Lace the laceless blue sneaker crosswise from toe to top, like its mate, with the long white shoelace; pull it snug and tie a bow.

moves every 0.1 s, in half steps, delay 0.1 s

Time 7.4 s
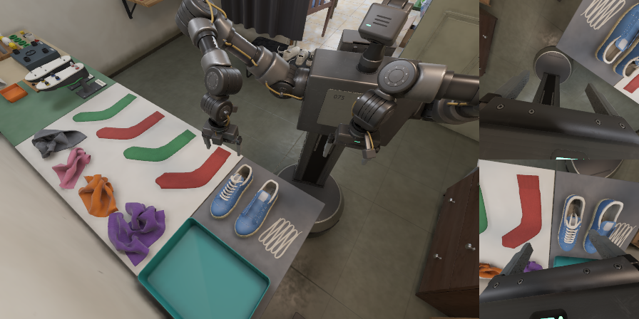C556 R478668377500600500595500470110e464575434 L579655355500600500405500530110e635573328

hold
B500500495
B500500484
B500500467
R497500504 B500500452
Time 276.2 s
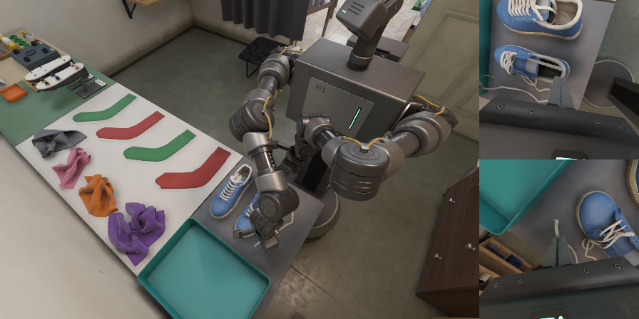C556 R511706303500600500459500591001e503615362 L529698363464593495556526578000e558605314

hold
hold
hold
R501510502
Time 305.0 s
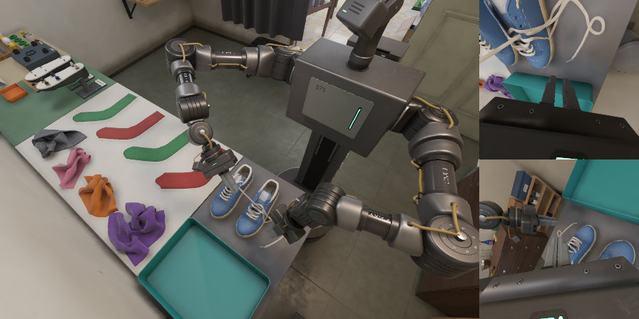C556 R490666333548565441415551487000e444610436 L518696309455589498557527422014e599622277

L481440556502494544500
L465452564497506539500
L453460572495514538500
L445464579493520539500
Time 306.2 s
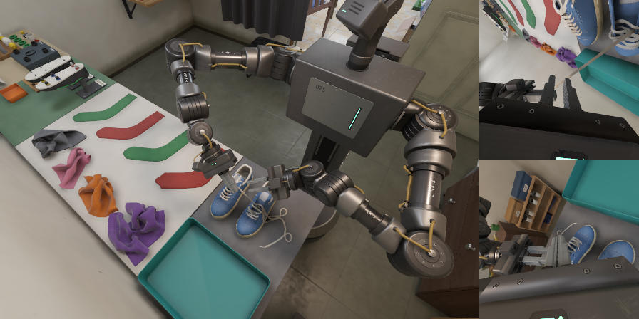C556 R489666333548565441415551487000e444610436 L500673341409540507516550415017e598646279

hold
hold
R500498500491506500500 L494496496
R498498501483510497500 L485492492
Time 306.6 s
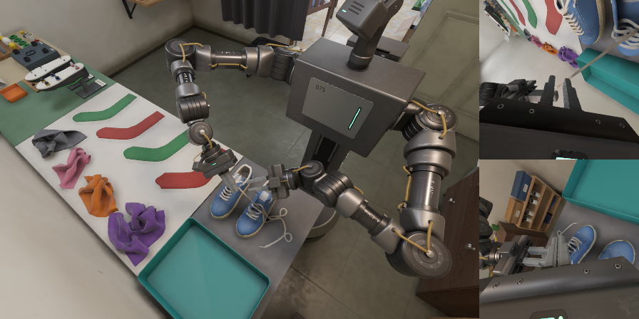C556 R489666333548565441415551487000e444610436 L499673342408540508515550415017e598647279

R497498504478514496500 L473484487
R497498504478512496500 L466482486500500500495
R499498503483510497500 L464486487
R500498500493504499500 L470494490
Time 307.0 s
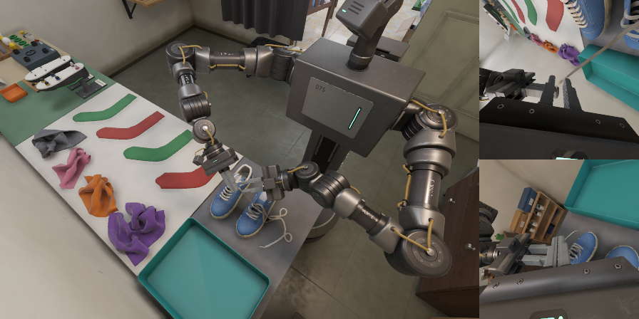C556 R489665333544555429415551487000e442615442 L494670339408540508515550415017e597645279

L479500495
L485502496
hold
R500500500 L496500502
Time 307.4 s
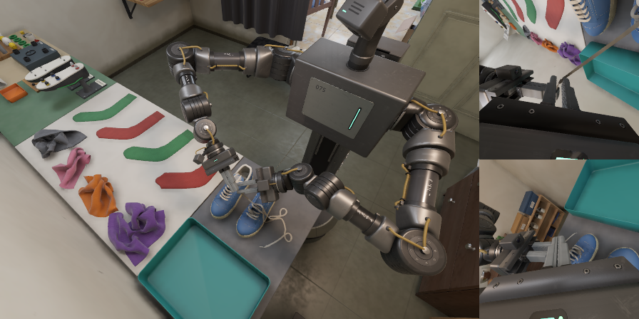C556 R489665333543554428415551487000e442617444 L490670338408540508515550415012e594644280

hold
L501500502500500500488
hold
hold
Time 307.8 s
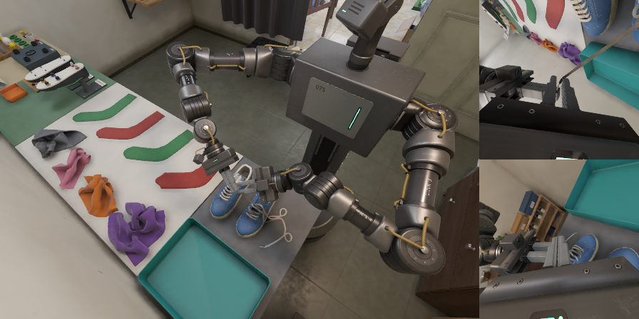C556 R489665333543554428415551487000e442617443 L490670338408540508515550415007e594644281

hold
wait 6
R500500500500500500524
hold
hold
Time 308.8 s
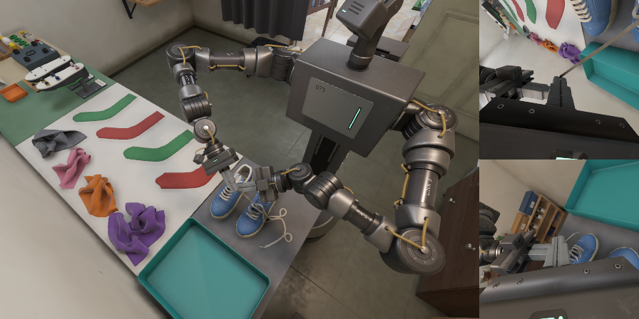C556 R489665333543554428415551487000e442617443 L490670338408540508515550415001e594645281

hold
hold
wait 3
R495492516496504500500
R482476545486508498500
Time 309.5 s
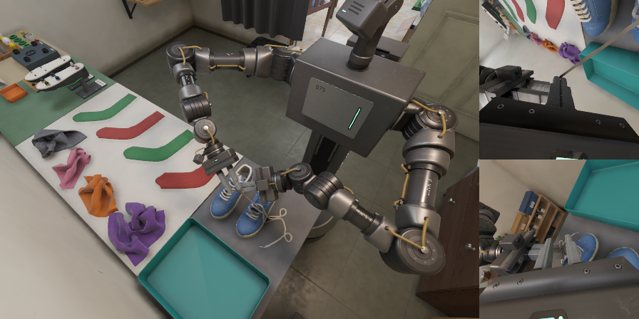C556 R489666333543554428415551487024e442617443 L490670338408540508515550415001e594645281

R470464571479512497500
R466458584474514497500e508524628
R473468567479512497500e512516604
R487482536
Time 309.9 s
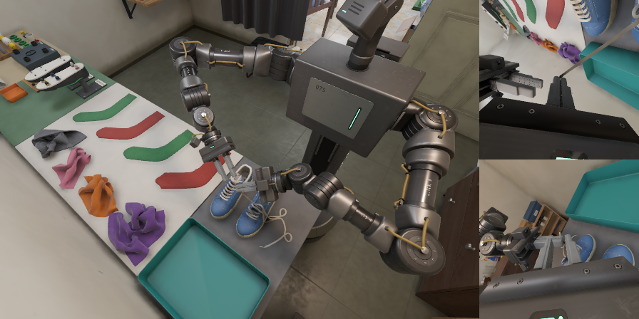C556 R484660344538544419415550487024e442620461 L490670338408540508515550415001e594645281

hold
hold
L501500497
hold
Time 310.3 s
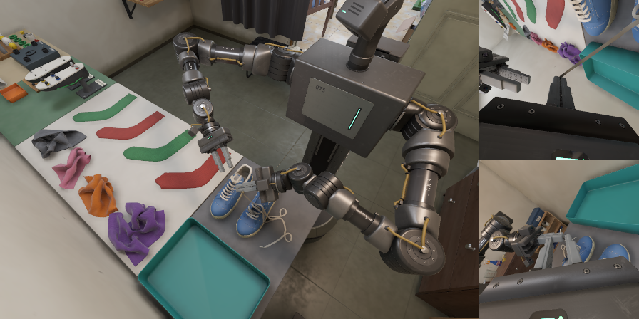C556 R482658349537540416415550487024e443621469 L490670338408540508515550415001e594644281

R501500502
hold
R500502500
hold
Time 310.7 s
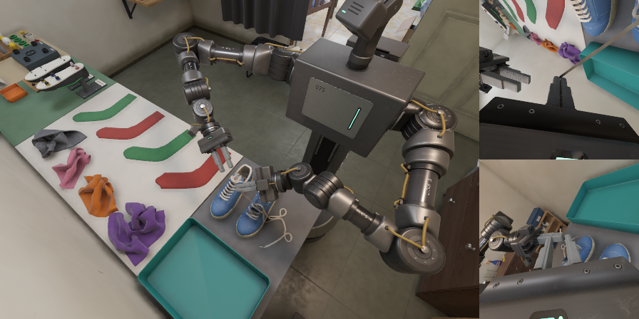C556 R483658349537540416415550487024e443621468 L490670338408540508515550415001e594644281

hold
hold
hold
R496514513500500500490 L500502500505496497500
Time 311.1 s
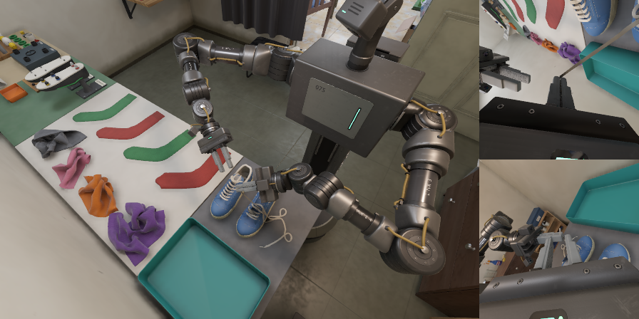C556 R482658349537540416415551487024e443621469 L490670338408540508515550415001e594644281

R489530528 L498506501513492494500
R480550550 L497510504523486488500
R474564564 L496514504532480484500
R472570565503500496500 L496518504543472479500
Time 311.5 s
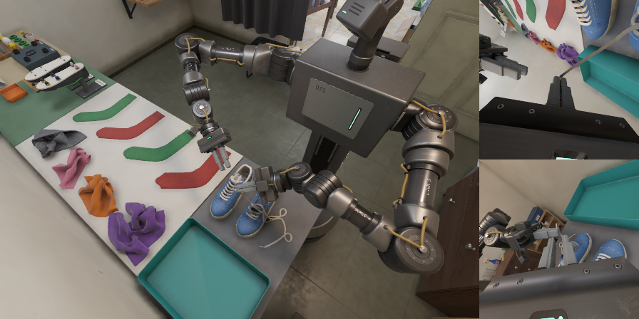C556 R481663354537540416415550487014e444624474 L490671338410542507521556420001e592643281

R479570555508502494500 L494522505547468474500
R486568534521502487500 L495524503551466472500e458468523
R495562516530502483500 L495524503553464471500e462476521
R501548502530502483500 L495526503553464471500e467484519
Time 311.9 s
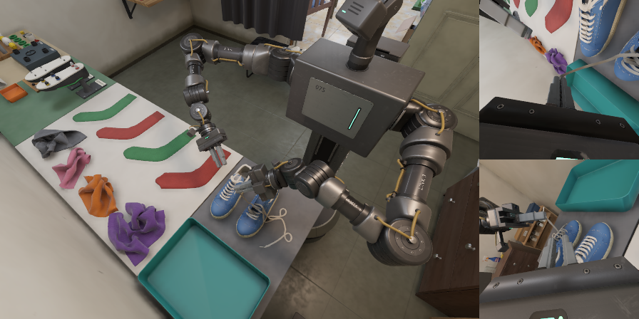C556 R476677365537543418417555491014e447629483 L488675339416554504544572446001e585639285

R500538500525502487500 L495526503554464473500e473494518
R500520500514502493500 L495526503552464474500
L495522507553466471500
L496524506551466472500
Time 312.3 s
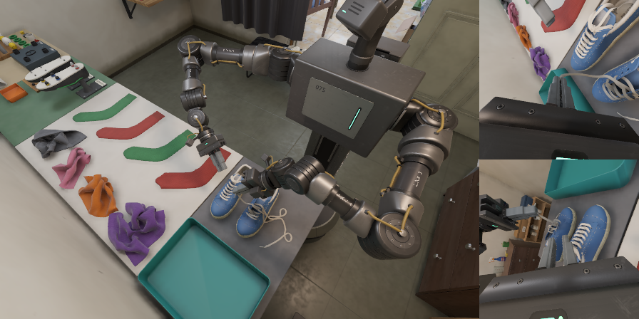C556 R476684365541552425422563501014e445629478 L487680340426567507566574486001e579637288

L496524504553466471500
L496526504551466472500
L496526504551466472500
L500528504546466470500
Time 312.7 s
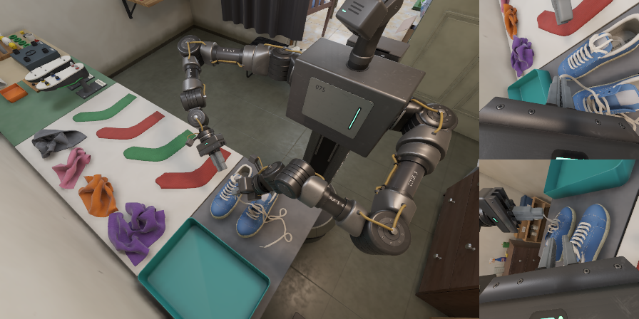C556 R476684365541552425422563502014e445629478 L486685341437576517577558527001e577640290

L501530506544468467500
L504532504538472465500
L507536505538472463500
L510540506535472462500
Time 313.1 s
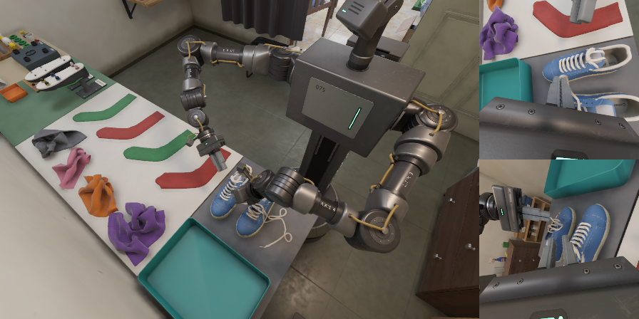C556 R476684365541552425422563502014e445629478 L486691342449581528577529557001e574644293

L510540506534474461500e480500519
L512538505532476462500e480486514
L512534505531478464500e485480510
L516530505525480470500e490492507
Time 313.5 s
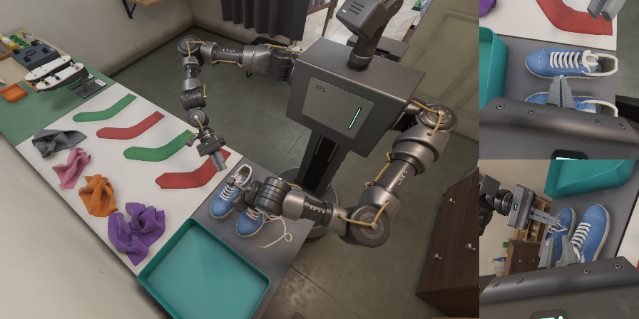C556 R476684365541552425422563502014e445628478 L488699343464584540568494573001e570645297

L521522507520484477500
L527516509511490486500
L531510509505496493500e519504484
L532506511e521498480
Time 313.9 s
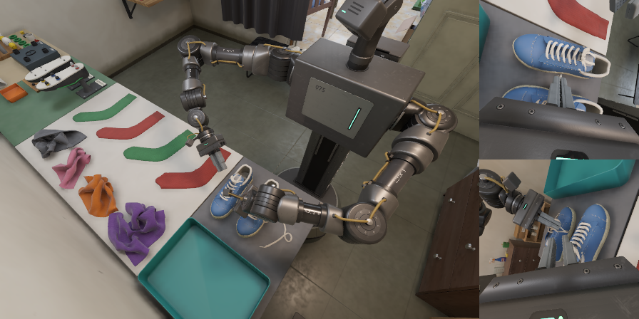C556 R476684365541552425422563502014e445629478 L492704344474583548557473578001e570645297

L529502508502500499500
L521502507
L513502504
hold
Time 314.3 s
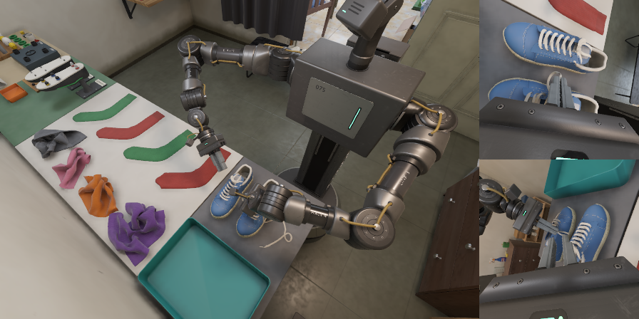C556 R476684365541552425422563501014e445629478 L497704346474583549556471578001e573646294

L503498501
hold
hold
L500500500
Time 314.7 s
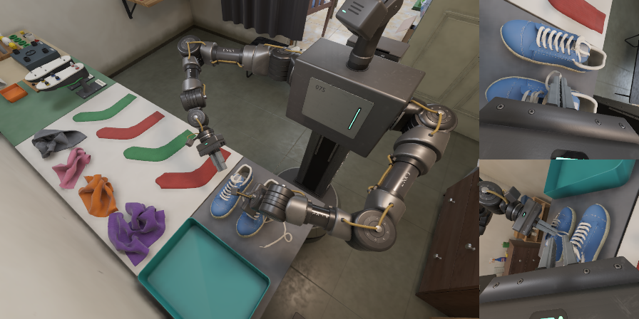C556 R476684365541552425422563501014e445629478 L498704347474583549556471578001e574646294

hold
hold
R501500497
hold
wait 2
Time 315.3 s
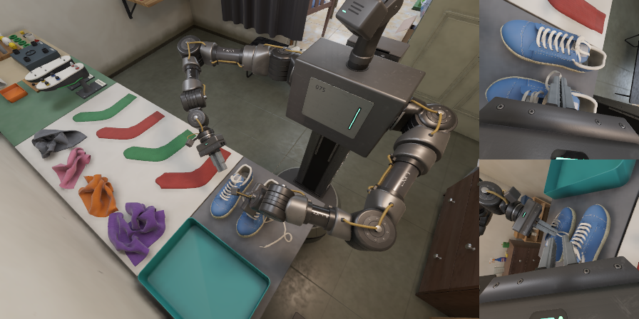C556 R476684365541552425422563502014e445629477 L498705347474583549556471578001e574646294

L502500499501502506500
L505502497502504513500
L509504496503508519500
L512506496504510521500
L510506497504506516500
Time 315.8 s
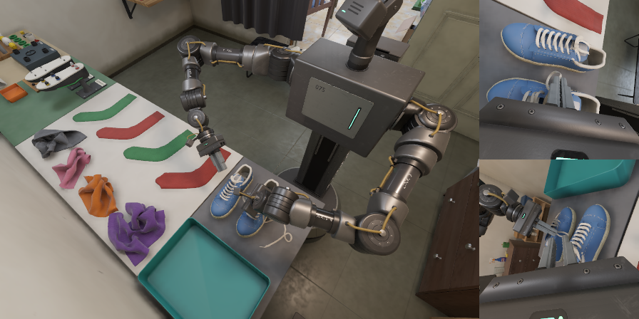C556 R476684365541552425422563501014e445629477 L499705346470581551560475576001e578648291

L507506496
L507506496503498501500
L507506496504496498500
L510508497504492496500
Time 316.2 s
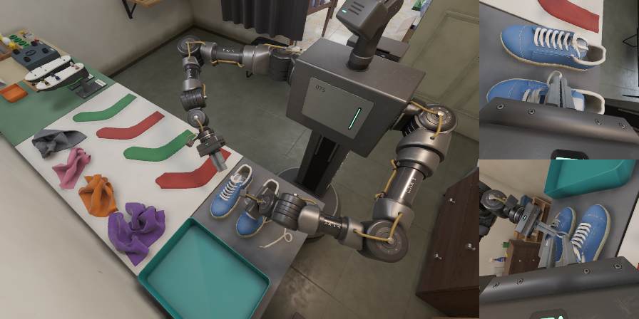C556 R476684365541552425422563501014e445629477 L500706346466578553564478574001e582652289

L509508496506488495500
L507506496506488495500
L505504497504490496500
hold
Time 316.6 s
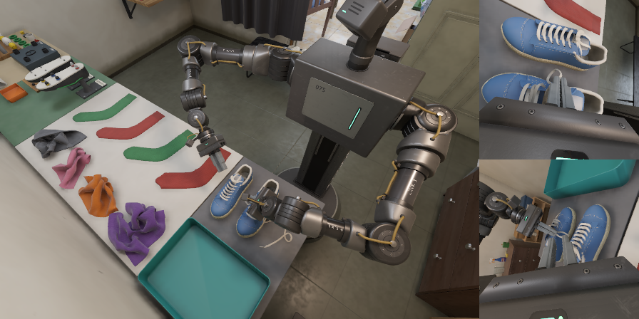C556 R476684365541552425422563501014e445629477 L502708345465577554558473577001e585654288

L502502499
hold
hold
L500500500502500499511
hold
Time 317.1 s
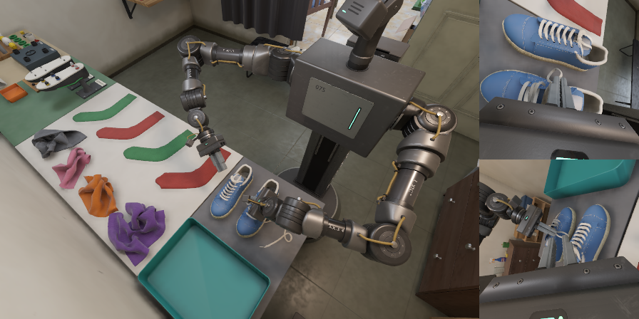C556 R476684365541552425422563501014e445629477 L502708345464577553556472578001e585655288

hold
hold
hold
hold
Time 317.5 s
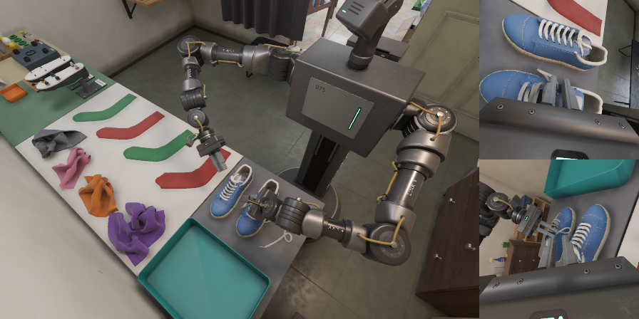C556 R476684365541552425422563501014e445629477 L502708345464576554556471578012e585655288

hold
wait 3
L502498499
L503494496
L504490494497500499500
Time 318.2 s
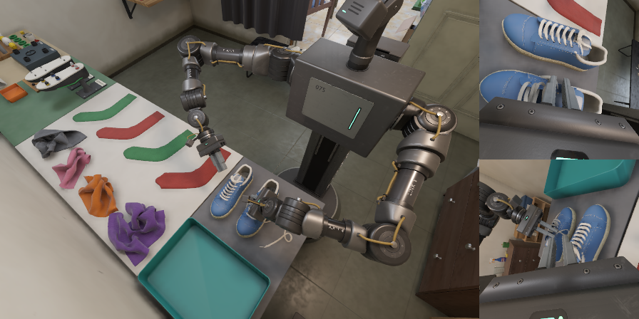C556 R476684365541552425422563501014e445629477 L502708345465576554556471578012e585655288

L505486493496502496500
L507484492493504490500
L512484492489506483500
L513488494485508479500e458440514
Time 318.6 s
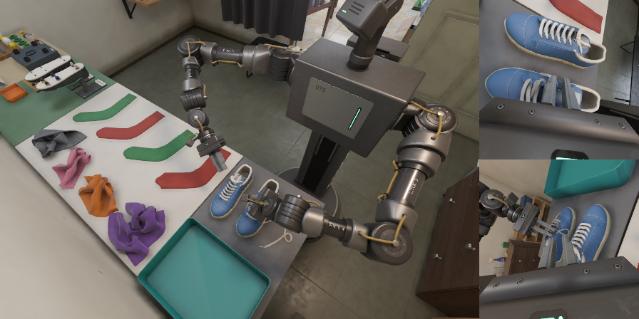C556 R476684365541552425422563502014e445629477 L504705343469580552556471578012e584652288

L513492496480510474500e447426524
L514494497479512470500e437418536
L517494498478512469500e437414545
L518496496479510472500e445422543
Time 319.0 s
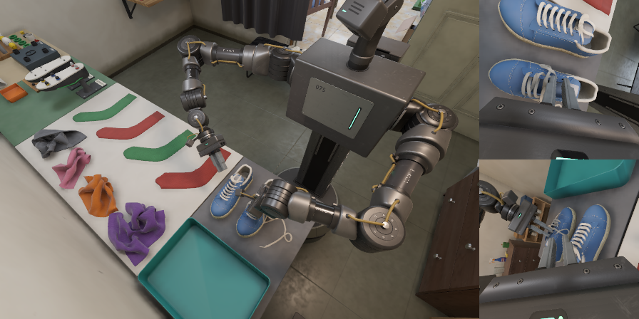C556 R476684365541552425422563502014e445628477 L506704342487589543556471578012e574639292

L520498495481508476500e455434540
L522504496486506480500e469450531
L523512497491504487500e483470520
L520518499495504494510e495488507
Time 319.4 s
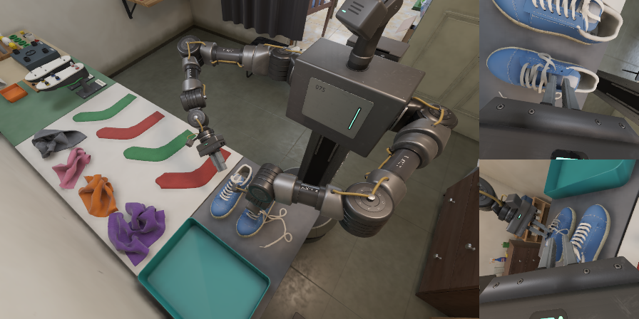C556 R476684365541552425422563501014e445629477 L510704342503594533555471578012e565626300

L513520500e501500502
L505522497e500502500
L499518494e499496503
L493512495
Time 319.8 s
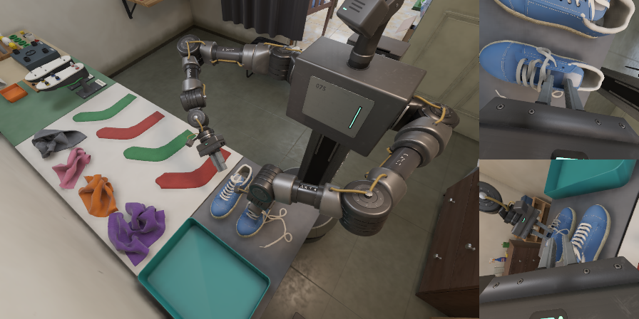C556 R476684365541552425422563501014e445628477 L512708341505595531556471578022e565624300

L491504496
L490502498
L490502503
L487502506
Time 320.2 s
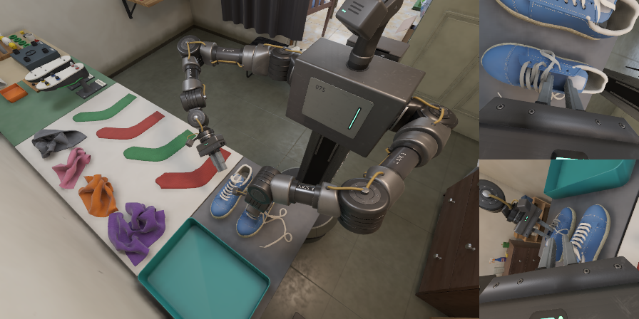C556 R476684365541552425422563501014e445629477 L510709341505595531556471578022e564624301

L488502508
L490502507
L492500506
hold
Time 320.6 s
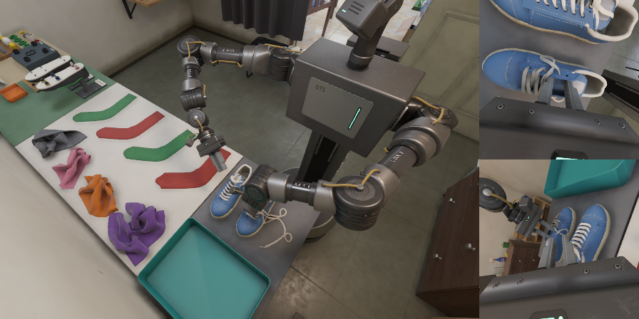C556 R476684365541552425422563501014e445629477 L508709342505595531556471578022e562624304

hold
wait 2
L500500500500500500478
hold
hold
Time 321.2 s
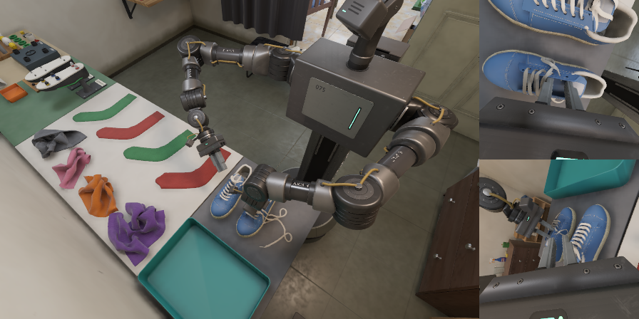C556 R476684365541552425422563501014e445629477 L508709342505595531556472578022e561624304

hold
hold
hold
hold
